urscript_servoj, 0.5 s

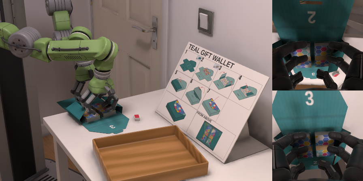R joints -22 3 61 32 134 132 -96, 488 -21 35, -16 -2 -99, -33 -94 7, 44, tips 18 -30 131, 18 30 130, -18 29 130, -18 -30 131. L joints -31 -18 36 96 123 136 48, 402 35 35, 15 2 -99, 32 94 7, 43, tips 18 30 131, 18 -30 131, -18 -30 130, -18 29 130. Torso joints 716. Base. Camera 1469 -1051 747, -56 72 -41, 79 61 -1
servoj([-0.3878, 0.0457, 1.0584, 0.5659, 2.3424, 2.3004, -1.6790]) # right
rq_move(165) # right
set_thumb([0.018, -0.030, 0.131]) # right
set_index([0.018, 0.030, 0.130]) # right
set_middle([-0.018, 0.029, 0.130]) # right
set_ring([-0.018, -0.030, 0.131]) # right
servoj([-0.5364, -0.3159, 0.6301, 1.6761, 2.1478, 2.3767, 0.8427]) # left
rq_move(167) # left
set_thumb([0.018, 0.030, 0.131]) # left
set_index([0.018, -0.030, 0.131]) # left
set_middle([-0.018, -0.030, 0.130]) # left
set_ring([-0.018, 0.029, 0.130]) # left
set_torso([0.716])
set_base([0.000, 0.000, 0.0000])

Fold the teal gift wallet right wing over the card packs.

servoj([-0.3909, 0.0575, 1.0276, 0.5716, 2.3609, 2.2740, -1.6591]) # right
set_middle([-0.018, 0.030, 0.131]) # right
servoj([-0.5553, -0.3131, 0.6209, 1.6627, 2.1117, 2.3589, 0.8557]) # left
set_thumb([0.018, 0.029, 0.130]) # left
set_middle([-0.018, -0.029, 0.131]) # left
set_ring([-0.018, 0.031, 0.132]) # left
set_base([0.000, 0.000, 0.0003])
